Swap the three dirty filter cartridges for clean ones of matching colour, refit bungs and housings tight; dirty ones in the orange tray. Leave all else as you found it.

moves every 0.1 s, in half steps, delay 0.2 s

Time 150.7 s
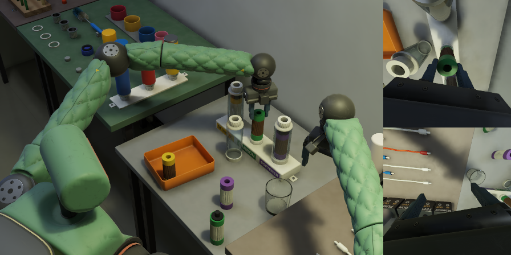C541 R587768510500600500419500558110e585741387 L555808622500600500597500524044e427742619

L494418498
L490388499
L479390502
L468418510
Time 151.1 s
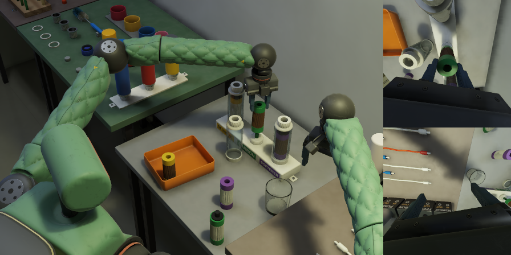C541 R587767510500600500419500558110e585741386 L554796622500600500597500524044e426738618

L443440517
L420458519
L401484520e424492527
L393514518e417504531
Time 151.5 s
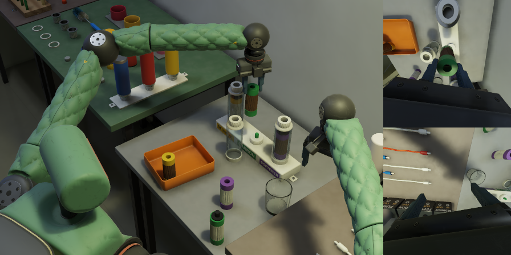C541 R587768510500600500419500558110e585741387 L548781624500600500597500524044e420730617

L392534514e414516532
L395540504e415522530
L394544491e413522528
L395544481e414522524
